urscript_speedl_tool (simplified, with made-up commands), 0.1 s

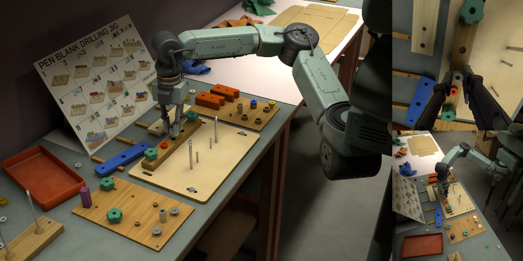R -90 743 1125, 0 100 0, 94 0 -33, 18. Base. Camera 1668, -2 56 83, 100 3 0

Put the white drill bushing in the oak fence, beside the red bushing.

speedl(in_tool([0.000, 0.000, 0.040, 0.00, 0.00, 0.00]), a=5)
rq_move(254)
set_base([0.000, 0.000, 0.00])
